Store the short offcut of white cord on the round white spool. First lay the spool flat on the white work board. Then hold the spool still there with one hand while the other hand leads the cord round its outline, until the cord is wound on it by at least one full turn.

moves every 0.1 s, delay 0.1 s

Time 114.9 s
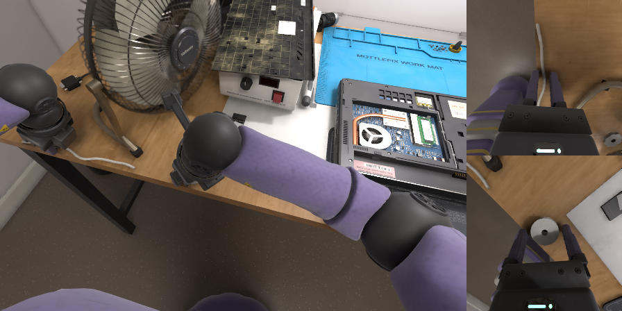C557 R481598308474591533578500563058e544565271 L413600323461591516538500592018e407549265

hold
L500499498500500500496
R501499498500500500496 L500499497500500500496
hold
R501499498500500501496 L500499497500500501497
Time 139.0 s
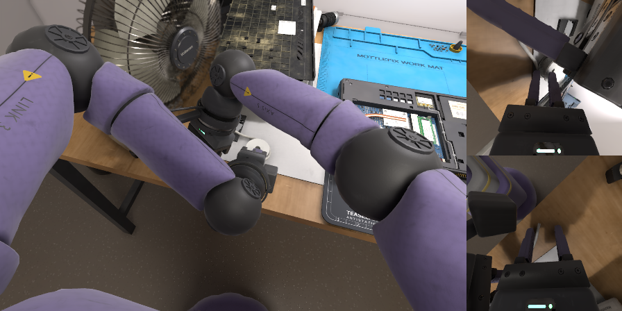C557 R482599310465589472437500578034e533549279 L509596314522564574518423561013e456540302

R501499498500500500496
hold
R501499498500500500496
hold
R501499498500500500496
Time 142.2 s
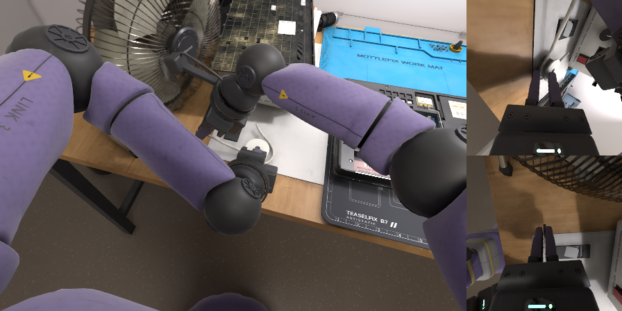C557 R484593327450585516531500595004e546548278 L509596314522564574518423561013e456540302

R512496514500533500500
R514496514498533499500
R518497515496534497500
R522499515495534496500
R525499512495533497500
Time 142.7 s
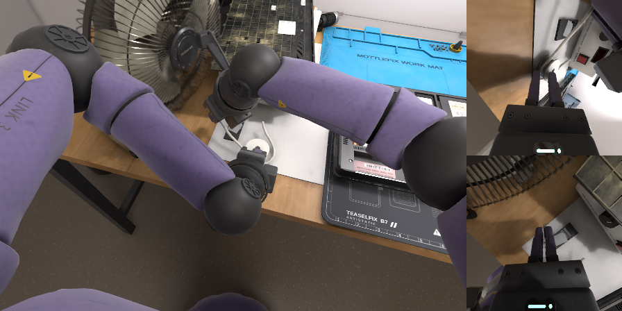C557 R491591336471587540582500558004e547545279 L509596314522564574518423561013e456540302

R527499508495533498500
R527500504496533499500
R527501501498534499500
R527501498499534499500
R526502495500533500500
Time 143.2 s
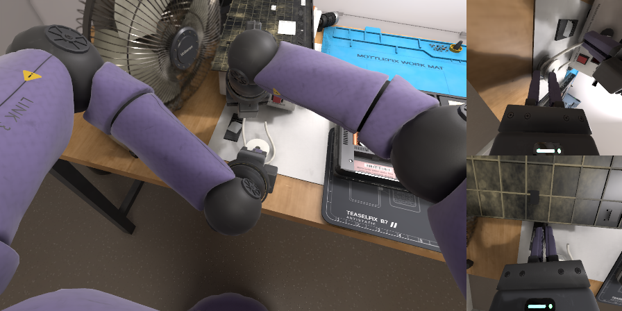C557 R504592341498591542600500504004e544543280 L509596314522564574518423561013e456540302

R524502492500533500500
R523503489500534500500
R521503486500534500500
R519502484500533500500
R516501483500533500500
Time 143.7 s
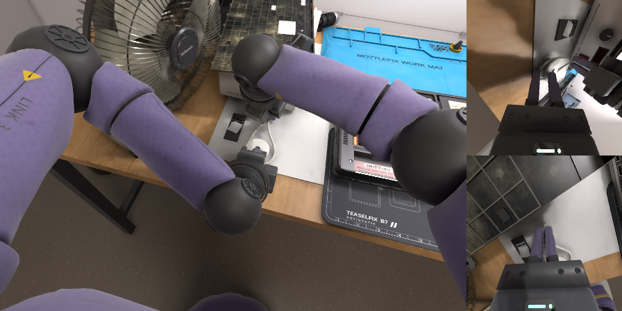C557 R519593337526591533579500438004e544544280 L509596314522564574518423561013e456540302

R514501481499534500500
R511501479499534500500
R508501479500533500500
R505501478500533500500
R502500477499533500500
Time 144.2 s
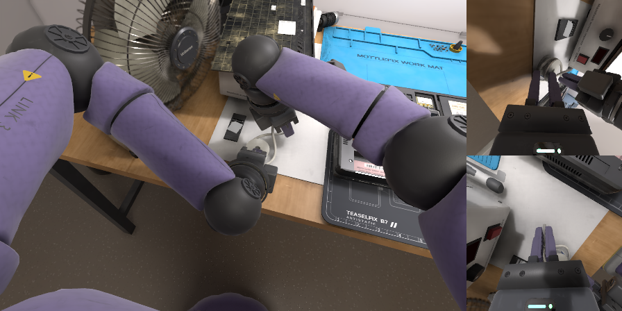C557 R525594328539591513532500405004e543546279 L509596314522564574518423561013e456540302

R497500474497533500500
R493501473495531502500e493500501
R486501476490523510500e497494502
R482501481486515518500e499495500
R485501488488509518500e498499499
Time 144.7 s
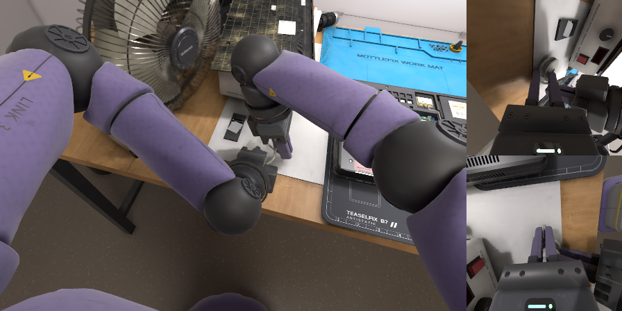C557 R520593313537592484473494404004e537545277 L505594311522564574518423561013e452539300

R491500494493504513505
R496500497497501507500
hold
R499499498
hold
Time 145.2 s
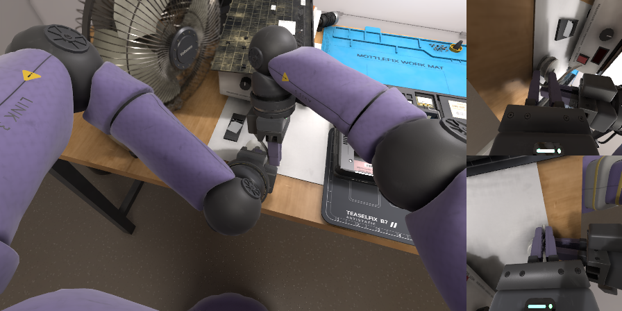C557 R518598311512593466465472410004e541549279 L510598314522564574518423561014e456543302

hold
hold
R505500502503498498500
R510501507506496496500
R511502511509494491500
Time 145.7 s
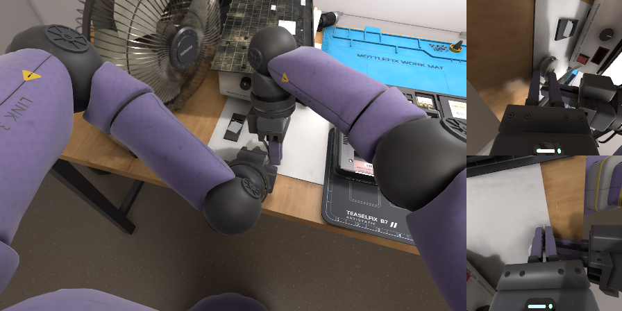C557 R515594310514594469467475409004e537545276 L505594311522564574518423561013e452539300

R509503513511493488500
R506503511509494489500
R503502507507496492510
R501500502504498496509
R501499499
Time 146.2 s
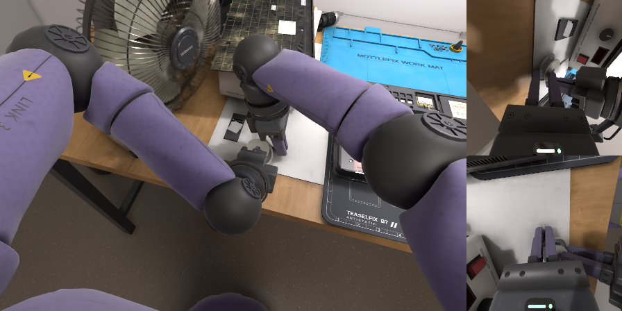C557 R518596316532593485473493404004e534544277 L505594311522564574518423561013e452539300

hold
R501498498
R502491498
R503484500501499501507
R508480505505491502500
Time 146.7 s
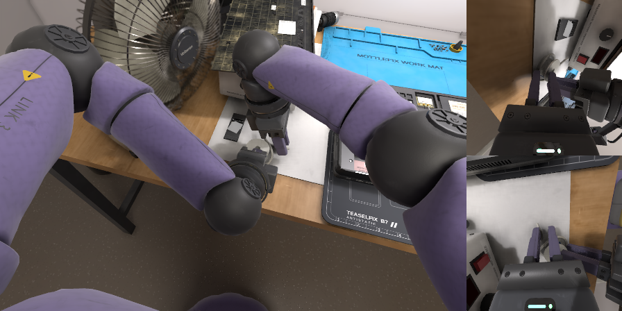C557 R519594316533593486474495404013e535543277 L505594311522564574518423561013e452539300

R512480508508484503507
R511485507508484503500
R507491506506488503500
R504496502503494502500
hold
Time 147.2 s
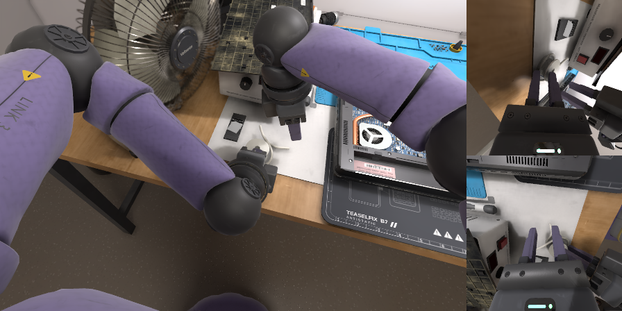C557 R523586321529596505497506400024e546539277 L505594311522564574518423561013e452539300

hold
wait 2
R500499499
R500500499
R500500499
hold
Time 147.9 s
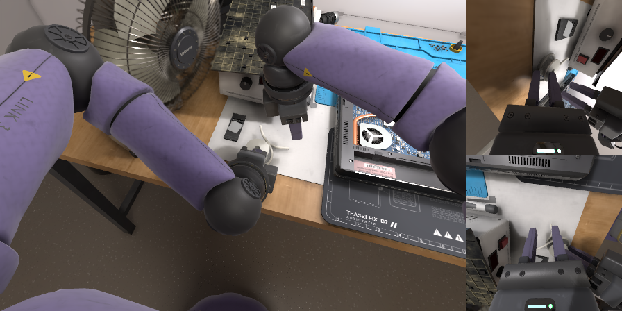C557 R523586321529596505497506400024e547539276 L505594311522564574518423561013e452539300

hold
R499499499501494499500
R497499500501486499500
R495499502500476499500
R493499504500467498497
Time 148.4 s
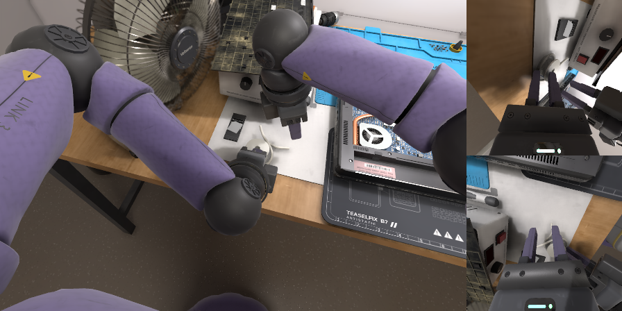C557 R522586321529595510512507401024e547539276 L505594311522564574518423561013e452539300

R491500504500462498500
R490500503500461498500
R490499503501461498500
R490499504501460498500
R491500503500460498500
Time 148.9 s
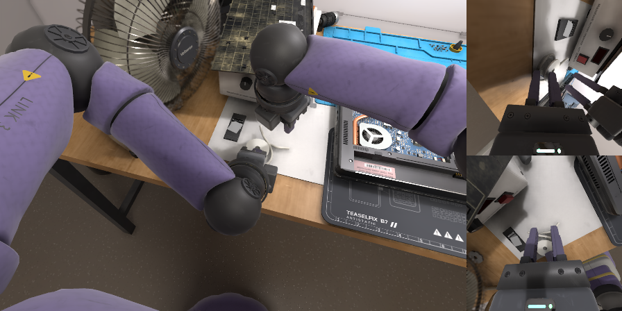C557 R517586324519594528575505434021e551537276 L505594311522564574518423561013e452539300

R491501502500461498500
R489503503501461497500
R487506504501461498500
R488510503500468498500
R491514502500476499500
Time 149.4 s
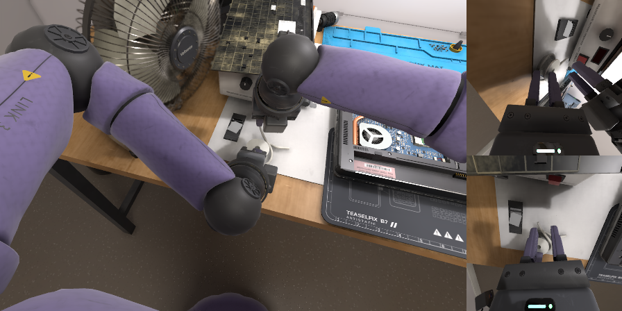C557 R510589327498593535600501502021e554538274 L505594311522564574518423561013e452539300

R495514500500487500500
R498512499500496500496
R500507499
hold
hold
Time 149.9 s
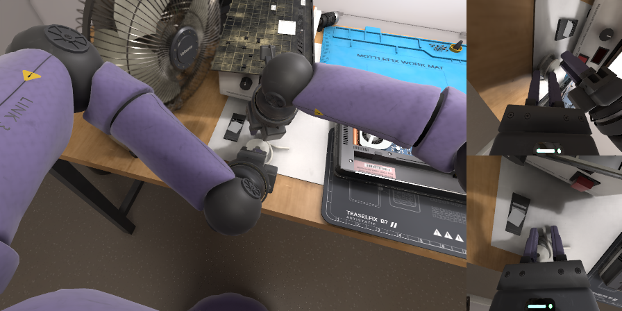C557 R508595327493594534598500519017e553541274 L505594311522564574518423561013e452539300

R500499498500500500496
hold
R500499499501500500496
hold
R501499498500500500497
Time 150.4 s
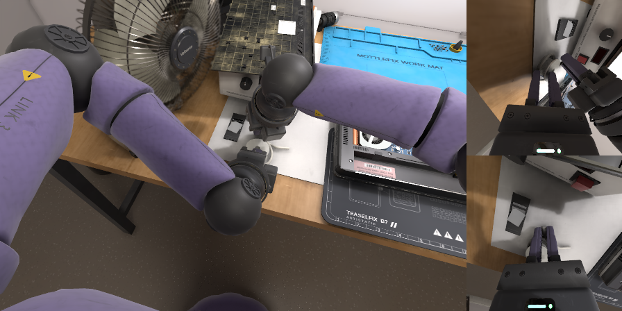C557 R508595327493593535598500519008e553541274 L505594311522564574518423561013e452539300

hold
R500499499
hold
hold
hold
R499500498500496500500
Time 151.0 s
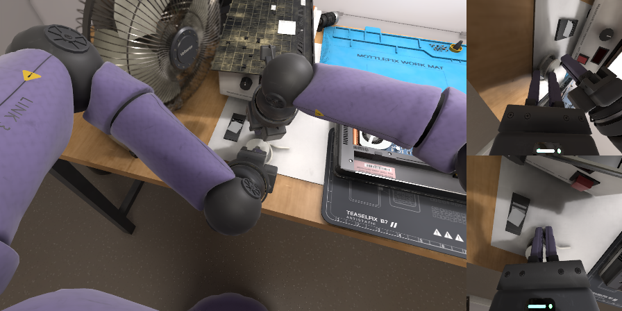C557 R508595327493593535598500519004e553541274 L505594311522564574518423561013e452539300

R496500498500490500500
R492499499500481500500
R489499500500472500500
R488499499500468500500
R487499497500467500500
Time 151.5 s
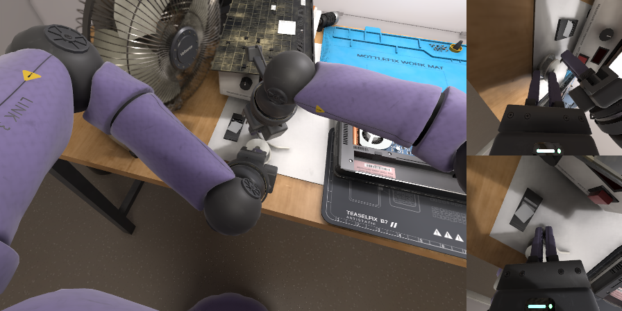C557 R505595328484594531589500546004e553541274 L505594311522564574518423561013e452539300

R486499495500467501500
R487499493500467501500
R488499492501467500500
R488499490501466500500
R491499487500466500500
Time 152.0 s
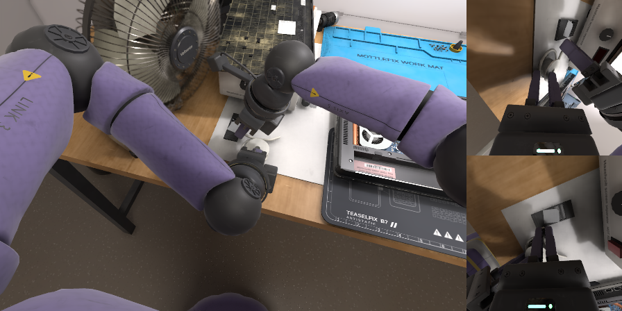C557 R498595325469594516545500589004e549542275 L505594311522564574518423561013e452539300

R495499484499467499500
R498499483497467497500
R501500484496468495500
R503500485495469492500
R504500487495472490500
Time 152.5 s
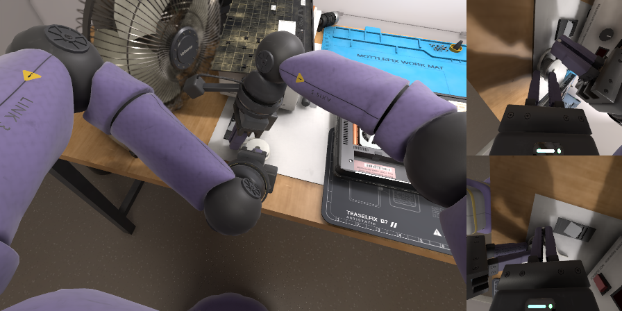C557 R495595318469595492484503599004e542542277 L505594311522564574518423561013e452539300

R504500491496479492500
R503499494498487495500
R502499499500497498500
R502499504501506501500
R502499509501516502500
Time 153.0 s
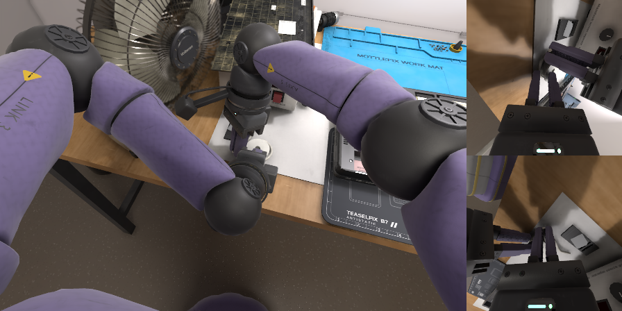C557 R496595315486597478454513588004e533541278 L505594311522564574518423561013e452539300

R503499512502523502500
R504500512502526501500
R505500509501526500500
R504499505500520500500
R503499502500512500510
